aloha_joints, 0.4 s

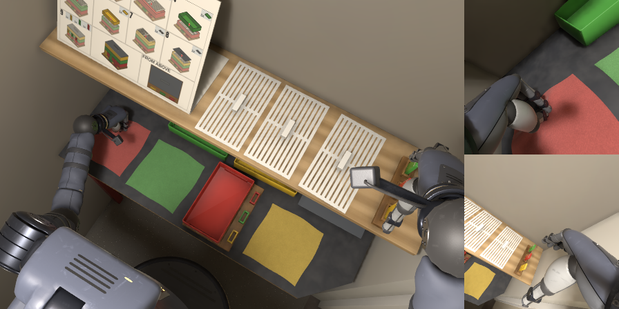R joints -12 136 61 74 117 -99 25, 428 -318 1537, 0 0 -100, 100 0 0, 96, tips 15 -12 123, 21 106 124, 4 106 125, -13 107 122, -28 104 102. L joints 7 15 23 76 30 -55 -32, 508 442 739, 1 0 -100, -100 0 -1, 0, tips 14 -41 122, 24 -45 124, 4 -43 124, -12 -47 121, -28 -49 109. Torso joints 774. Base. Camera 158 -168 2115, 31 15 -94, 50 -87 3
[0.114, 0.267, 0.404, 1.329, 0.525, -0.962, -0.557, 0.00, 0.014, -0.041, 0.122, 0.024, -0.045, 0.124, 0.004, -0.043, 0.124, -0.012, -0.047, 0.121, -0.028, -0.049, 0.109, -0.209, 2.365, 1.064, 1.298, 2.034, -1.732, 0.432, 1.00, 0.015, -0.012, 0.123, 0.021, 0.106, 0.124, 0.004, 0.106, 0.125, -0.013, 0.107, 0.122, -0.028, 0.104, 0.102, 0.774, 0.000, 0.000, 0.000]

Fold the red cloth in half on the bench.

[0.111, 0.271, 0.404, 1.354, 0.515, -0.995, -0.539, 0.00, 0.017, -0.053, 0.117, 0.020, -0.036, 0.120, 0.005, -0.041, 0.122, -0.012, -0.047, 0.121, -0.028, -0.049, 0.109, -0.209, 2.365, 1.064, 1.299, 2.033, -1.731, 0.432, 1.00, 0.015, -0.012, 0.123, 0.021, 0.106, 0.124, 0.004, 0.106, 0.125, -0.013, 0.107, 0.122, -0.028, 0.104, 0.102, 0.774, 0.000, 0.000, 0.000]
